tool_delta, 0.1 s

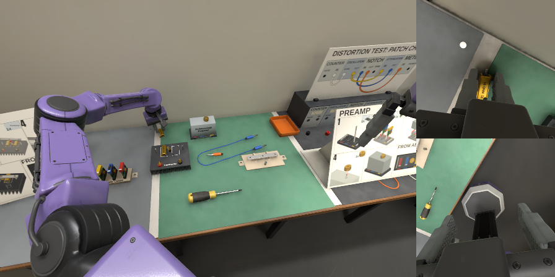R 337 238 202, 0 100 0, 81 0 -59, 94. L -241 601 654, -4 98 20, 90 -5 43, 25. Base. Head 36 46. Camera 623, 0 72 70, 100 0 0

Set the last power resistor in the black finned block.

R500500500 L500500500500500500475 B500500500
